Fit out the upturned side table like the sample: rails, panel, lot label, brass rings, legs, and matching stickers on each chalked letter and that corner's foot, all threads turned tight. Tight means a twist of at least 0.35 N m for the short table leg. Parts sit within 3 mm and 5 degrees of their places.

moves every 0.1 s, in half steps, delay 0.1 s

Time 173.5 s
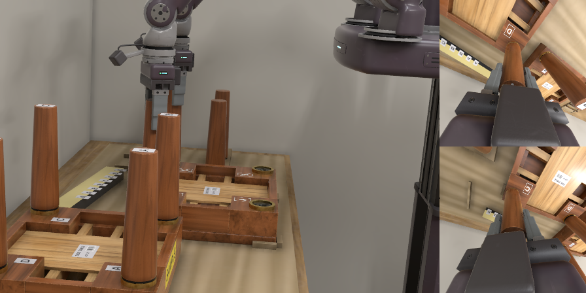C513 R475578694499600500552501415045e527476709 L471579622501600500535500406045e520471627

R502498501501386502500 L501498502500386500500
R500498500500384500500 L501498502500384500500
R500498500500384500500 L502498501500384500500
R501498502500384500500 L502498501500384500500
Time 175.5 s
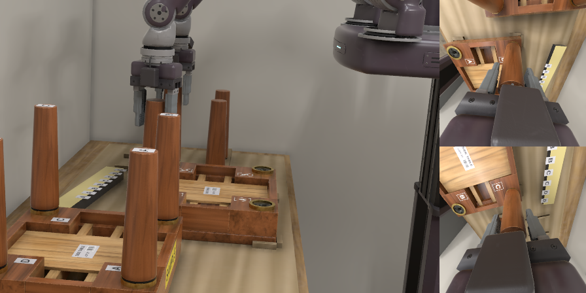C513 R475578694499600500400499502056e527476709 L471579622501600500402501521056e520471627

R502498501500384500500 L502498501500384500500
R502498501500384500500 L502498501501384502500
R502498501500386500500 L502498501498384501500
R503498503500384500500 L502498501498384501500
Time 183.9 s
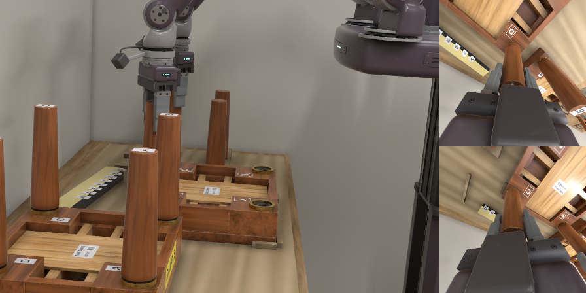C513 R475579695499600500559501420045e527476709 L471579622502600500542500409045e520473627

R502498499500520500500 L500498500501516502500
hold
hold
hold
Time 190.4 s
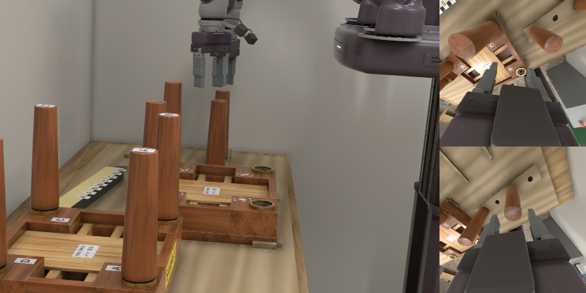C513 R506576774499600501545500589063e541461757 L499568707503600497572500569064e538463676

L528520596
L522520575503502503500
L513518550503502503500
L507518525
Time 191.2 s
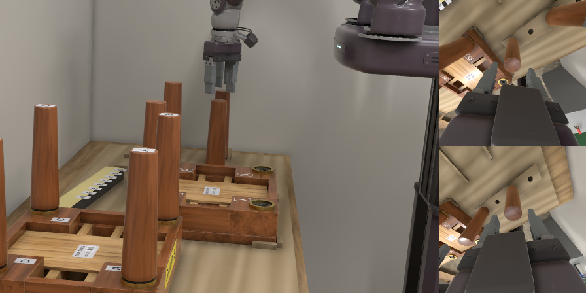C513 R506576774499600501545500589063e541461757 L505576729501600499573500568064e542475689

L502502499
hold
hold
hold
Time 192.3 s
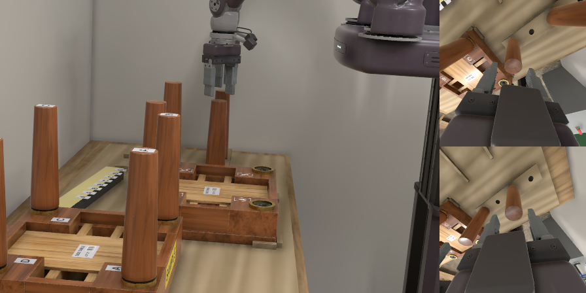C513 R506576773499600501545500589063e541461756 L504577729501600499573500568064e541475689

hold
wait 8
R504510499500498500500 L502512499
R506526500 L502528501501502502497
R506546500 L502548501
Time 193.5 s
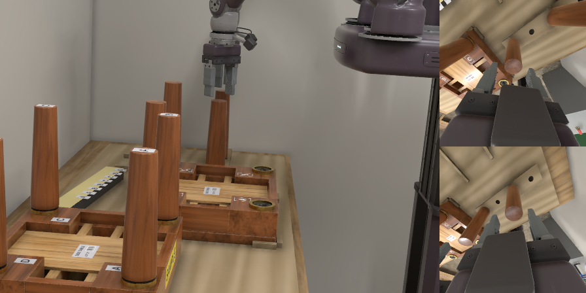C513 R506577773499600500544500590063e540461757 L504578729501600499573500568064e541476689

R504560499500500500495 L502560499502500499497
R503562497 L501564498
R501554498 L501556498
R503536497 L503538497501500502500
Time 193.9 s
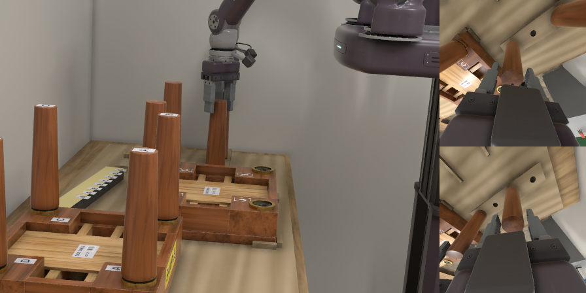C513 R507589774500600500544500590058e537470759 L504590729501600500574500568058e539486691

R503518497501500502472 L503520497501500502472
R503506497
hold
hold
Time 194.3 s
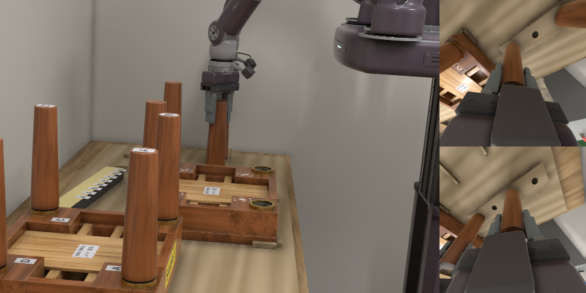C513 R506594774499600500544500590045e535475760 L505595729500600500574500568045e539490691

hold
R503494497 L503494497
R503486497 L503484497
R501470498 L501468498
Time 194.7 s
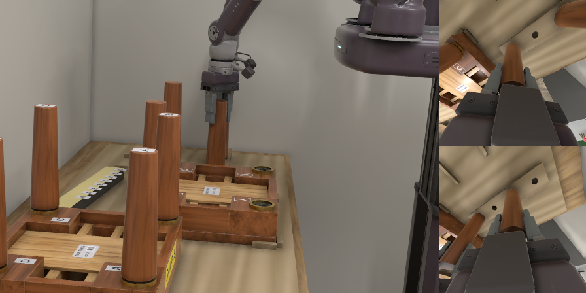C513 R507594774499600500544500590045e536475760 L504595729500600500574500568045e539490691

R503456497 L501456498
R503448497500500500500 L505450497
R505450495500494500500 L506450492500492500500
R507460480500456500500 L506446469500454500500
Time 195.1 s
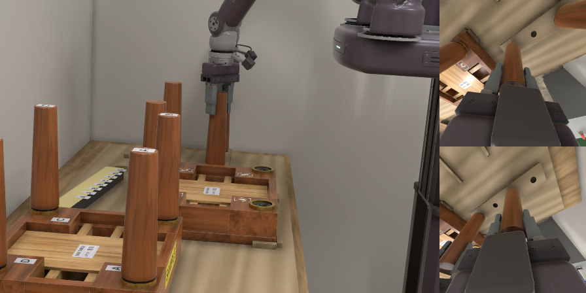C513 R507587774499600500544500590045e538469759 L504588729500600500574500568045e540484690

R511470458500414500500 L509444442500414500500
R519476433500394500500 L515448415500396500500
R525478415500390500500 L520454397499394498500
R530478403500388500500 L524462388499398498500
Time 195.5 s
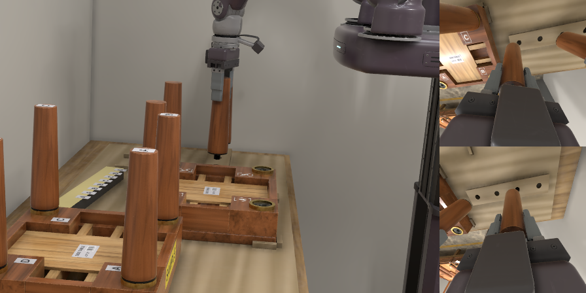C513 R508581766499600500495500600045e540462753 L506577720500600500532500595045e541470684

R533480400500388500500 L524468386499402498500
R533480400500390500500 L524476386499402498500
R532482402500390500500 L524482386499402498500
R530480403500388500500 L525488386498400499500
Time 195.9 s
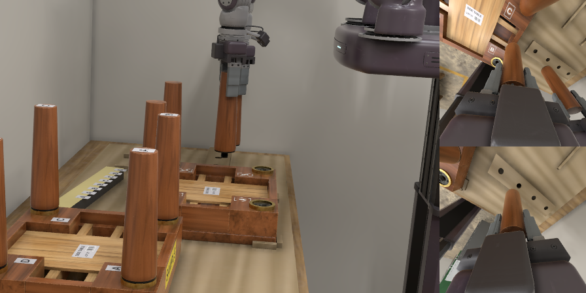C513 R515577746499600500424499566045e542456741 L510571697500600501461499592045e542457671

R532480402500388500500 L525490386498400499500
R534478402500390500500 L527494385499400498500
R536478401498390501500 L529496385500398500500
R536480401498388499500 L532498386498398499500
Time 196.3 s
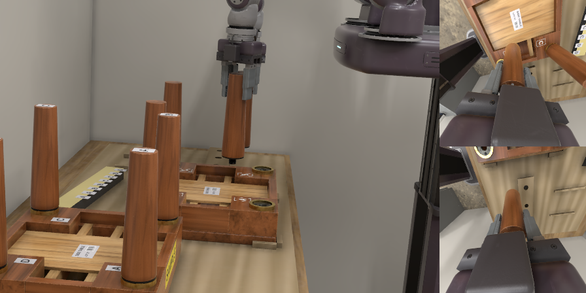C513 R521574726499600501400499491045e546451727 L514569673501600501410500544045e543450658

R536482403499388498500 L532498388498400499500
R537484405500390500500 L534498387498402499500
R535486408498390501500 L534498387498402499500
R532492419498390501500 L535496389498402499500
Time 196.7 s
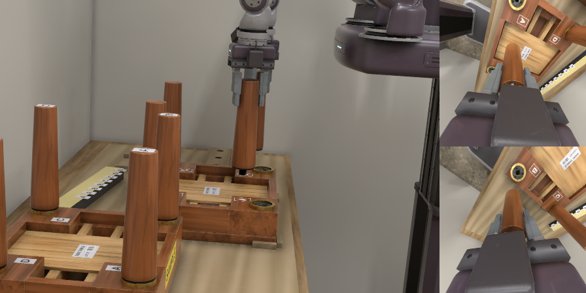C513 R528570706499600501438500422045e551448714 L520569650500600501403501474045e544447644

R528498433498392501500 L533496392498398501500
R519502456500412500500 L533500398498392501500
R510504477500440500500 L530502409499392498500
R504508491498468501500 L520504437499410498500
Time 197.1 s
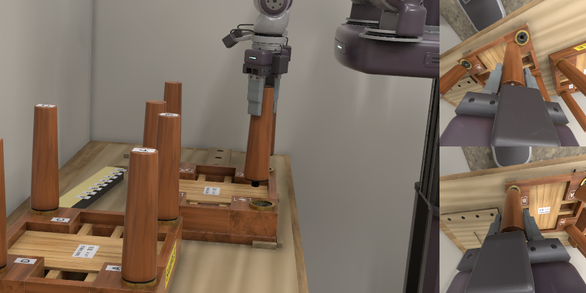C513 R534570692499600500507500400045e555448705 L527570627500600501446501416045e546445629

R500512500 L510506466498436501500
R501510504 L505510488498466501500
R503508505 L504512499
L502510501
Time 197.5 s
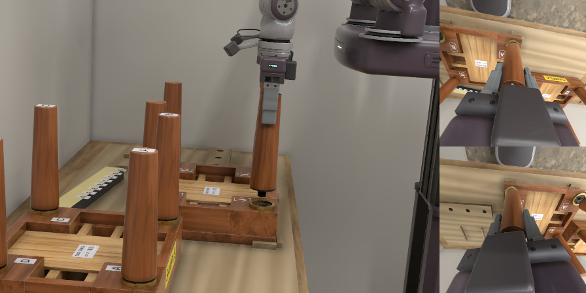C513 R533572690499600499521500402045e554450703 L529572618500600501492501400045e546447622

R502500501 L502506501
L502502501
R502498501 L502500501
hold
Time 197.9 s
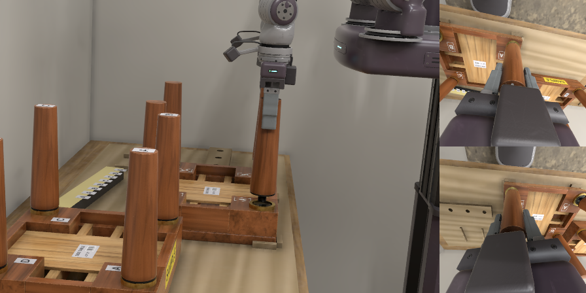C513 R534573690499600499521500402045e554451703 L529574618500600501493501400045e545448622

hold
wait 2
L505496503
R503498505 L503496505
L504496507
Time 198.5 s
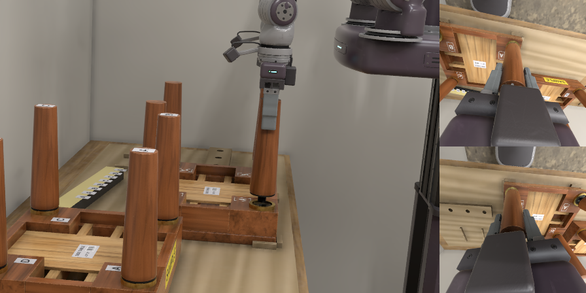C513 R534573690499600499521500402045e554451703 L529574618500600501492501400045e545449622

hold
hold
hold
hold
Le507504502
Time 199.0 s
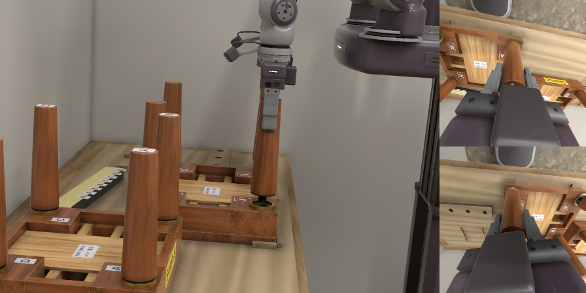C513 R534574691499600499521500402045e554451703 L529574618500600501492501400045e545449622

L502498501
hold
hold
hold
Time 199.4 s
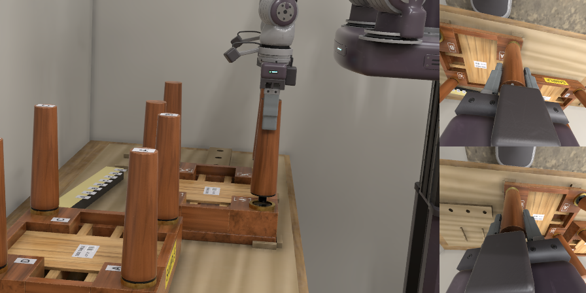C513 R534574691499600499521500402045e554451703 L529574618500600501492501400045e545449622

hold
hold
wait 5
R501498502501500498500 L500496500498500499500
R501500502 L500496500497500497500
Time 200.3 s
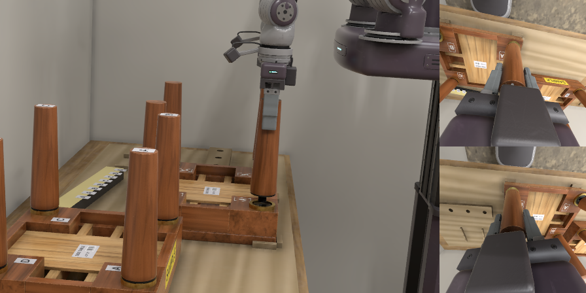C513 R534574691499600500521500402045e554451703 L529574618501600501492501400045e545449622

R501502502501500498500
R502502501
R504504501
R505506503
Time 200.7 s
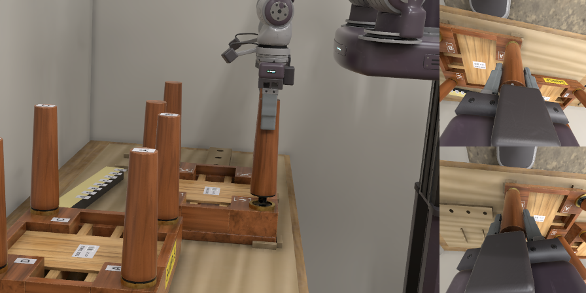C513 R533575691501600501521500402045e553452703 L529574618502600499492499400045e545449623

R503508503
R502508501
R502504501
hold
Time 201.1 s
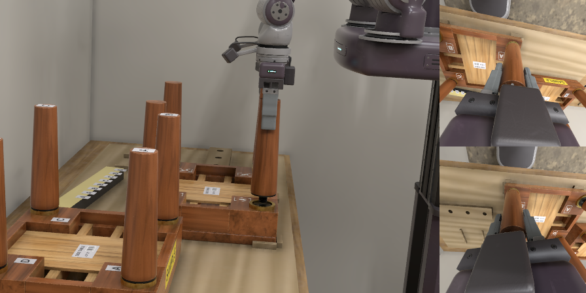C513 R533576691501600501521500402045e552453702 L529574618502600499492499400045e545449623

hold
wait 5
L502496499
hold
L502498499
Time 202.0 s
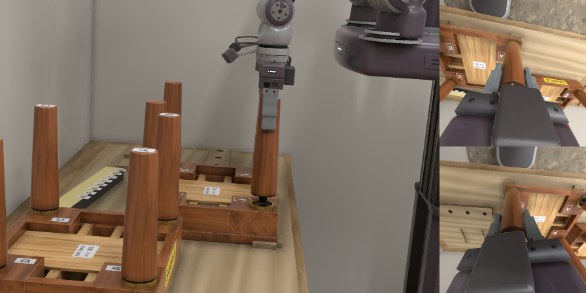C513 R533576691501600501521500402045e552453702 L529574618502600499492500400045e545449623

L502502501
L502504501
L502506501
L502506501
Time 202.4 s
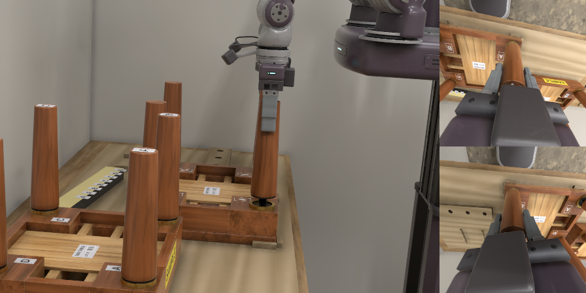C513 R533576691501600501521500402045e552453702 L529575618502600499492500400045e544450622

L502506501
L501502502500500500500
hold
L500496500
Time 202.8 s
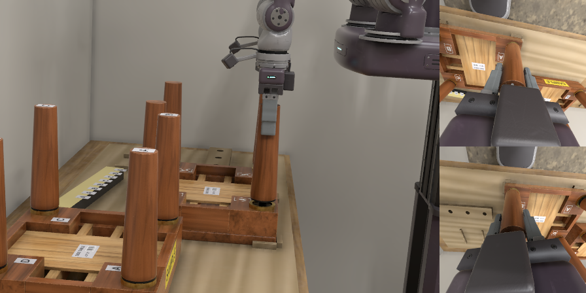C513 R533576691501600500521500402045e552453702 L529577618502600500492500400045e543452622

hold
R502502501500502500500 L500496500500502500500
R502500501500514500500 L500498500501514502500
R502498501501532502500 L500498500501532504500
R502498501501564502500 L502498501501564504500
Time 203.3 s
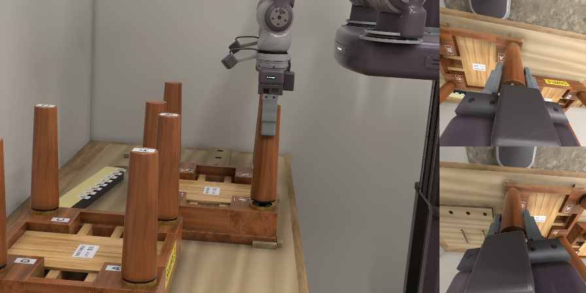C513 R533576691501600500517500401045e552453702 L529577618502600500489500401045e542451622

R502498501501592502500 L502498501501594502500e498498499
R502498501500608500500 L502498501501610502500e501502498
R502498501500610500500 L502498501501612502500e502502499
R502498499500610500500 L502498501500612500500e502502499
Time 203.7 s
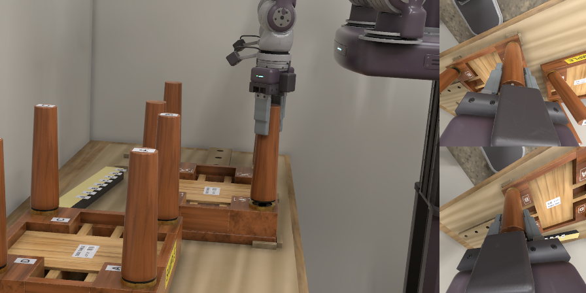C513 R533576691500600500459500409045e552453702 L529577618501600500435500424045e542451621

R502498499500610500500 L502498501500612500500e502504499
R502498499500610500500 L502498501500612500500e504504499
R500498500500610500500 L502498501500612500500e502500501
R500498500502612499500e502504499 L502498501500614500500e502502499
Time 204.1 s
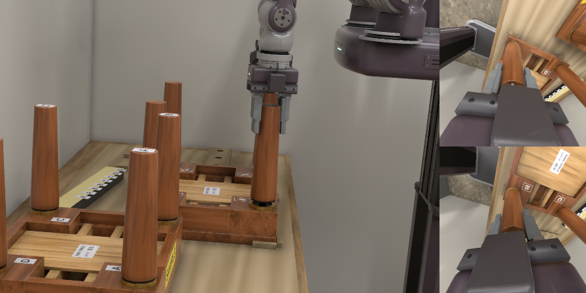C513 R533576691500600500406500465045e552453702 L529577618501600500400501495045e543451622

R500498500502612499500e504502499 L502498501500614500500e504502501
R500498500500612500500 L502498501500614500500
R500498500500610500500 L502498501500612500500
R500498500501610502500 L502498501500612500500
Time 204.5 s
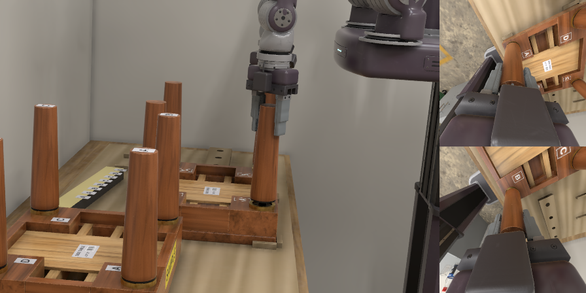C513 R534577691500600500410500543045e552453702 L529577618500600500428500569045e543451622

R500498500501612502500 L502498501500612500500
R500498500501612502500 L502498501500612500500
R498498501501612502500 L502498501500614500500
R498498501501610502500 L502498501500612500500
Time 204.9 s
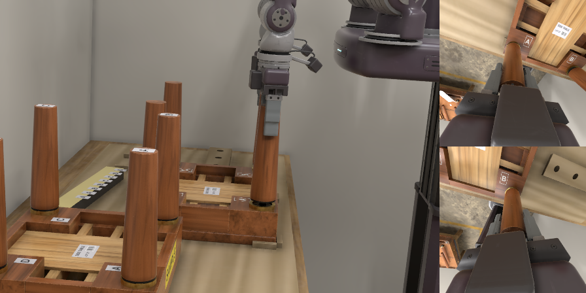C513 R534577691501600500469500595045e552453702 L529577618500600500501500600045e539451621

R498498501501610502500 L502498501499612498500e495500497
R499498502501610502500 L502498501499612498500e493498498
R499498502501610502500 L502498501500610500500
R499498502501610502500e505502505 L502498501500610500500e497498497
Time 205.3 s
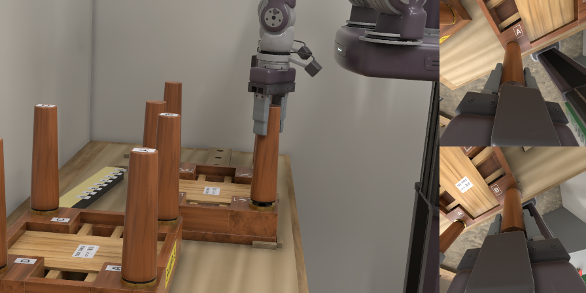C513 R534577691500600500546500589045e551453702 L529577617500600499574500568045e538451620

R499498502501612502500 L502498499500612500500e498498499
R499498502501612502500 L502498499498612501500
R501498502500610500500 L502498499498610501500e500500500
R501498502500610500500 L502498499498612501500e500500500
